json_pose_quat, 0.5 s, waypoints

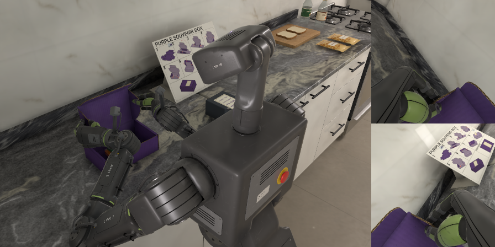R 588 -113 1088, 91 35 -20, 36 -93 -1, 0, tips 16 39 124, 20 54 126, 4 54 125, -12 53 121, -28 59 109. L 598 103 1086, 89 -42 -19, -42 -91 0, 0, tips 15 -39 124, 20 -54 127, 4 -53 124, -13 -51 121, -28 -55 109. Base. Camera -331 567 1759, 57 -59 -57, -72 -70 0
{"right": {"position": [0.588, -0.113, 1.088], "rotation": [0.118, -0.762, -0.138, -0.622], "gripper": 0.000, "thumb": [0.016, 0.039, 0.124], "index": [0.020, 0.054, 0.126], "middle": [0.004, 0.054, 0.125], "ring": [-0.012, 0.053, 0.121], "little": [-0.028, 0.059, 0.109]}, "left": {"position": [0.598, 0.103, 1.086], "rotation": [0.137, 0.754, -0.169, 0.620], "gripper": 0.000, "thumb": [0.015, -0.039, 0.124], "index": [0.020, -0.054, 0.127], "middle": [0.004, -0.053, 0.124], "ring": [-0.013, -0.051, 0.121], "little": [-0.028, -0.055, 0.109]}, "base": [0.000, 0.000, 0.000]}

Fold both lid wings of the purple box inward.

{"right": {"position": [0.589, -0.112, 1.087], "rotation": [0.139, -0.757, -0.165, -0.617], "gripper": 0.001, "thumb": [0.015, 0.038, 0.124], "index": [0.020, 0.055, 0.126], "ring": [-0.012, 0.054, 0.121], "little": [-0.028, 0.060, 0.109]}, "left": {"position": [0.599, 0.102, 1.085], "rotation": [0.162, 0.748, -0.194, 0.613], "gripper": 0.001, "thumb": [0.015, -0.037, 0.124], "index": [0.020, -0.055, 0.127], "middle": [0.004, -0.054, 0.124], "ring": [-0.013, -0.052, 0.121], "little": [-0.028, -0.056, 0.109]}}
